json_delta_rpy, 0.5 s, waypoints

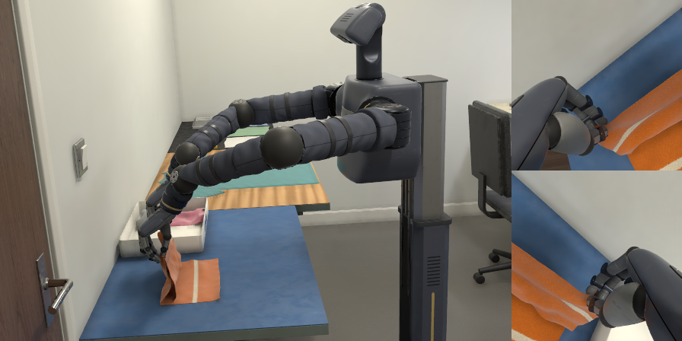R 653 -53 131, -10 -1 -99, 99 2 -10, 0, tips 15 43 122, 22 56 125, 4 55 124, -12 52 122, -28 54 109. L 660 165 130, -10 1 -99, -99 11 10, 0, tips 16 -42 124, 20 -55 126, 4 -53 125, -13 -48 121, -28 -50 109. Base. Camera 552 1682 748, -10 -96 -26, -99 12 -6

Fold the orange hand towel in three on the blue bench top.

{"right": {"position": {"x": 6.8, "y": -1.0, "z": 9.9}, "rotation": {"roll": 0.5, "pitch": -3.6, "yaw": 0.5}, "thumb": {"thumb_x": 1.5, "thumb_y": 10.3, "thumb_z": -4.0}, "index": {"index_x": -0.9, "index_y": -7.7, "index_z": -2.9}, "middle": {"middle_x": 0.2, "middle_y": -1.3, "middle_z": -0.2}, "ring": {"ring_x": 0.0, "ring_y": -0.6, "ring_z": 0.0}, "little": {"little_x": 0.1, "little_y": 0.3, "little_z": 0.0}}, "left": {"position": {"x": 4.2, "y": 0.2, "z": 10.6}, "rotation": {"roll": -0.2, "pitch": -3.4, "yaw": 0.5}, "thumb": {"thumb_x": 1.2, "thumb_y": -14.4, "thumb_z": -5.7}, "index": {"index_x": -0.7, "index_y": 11.5, "index_z": -4.3}, "middle": {"middle_x": -0.2, "middle_y": 3.3, "middle_z": -1.3}, "ring": {"ring_x": 0.0, "ring_y": -0.4, "ring_z": 0.0}, "little": {"little_x": 0.1, "little_y": -0.5, "little_z": 0.0}}}
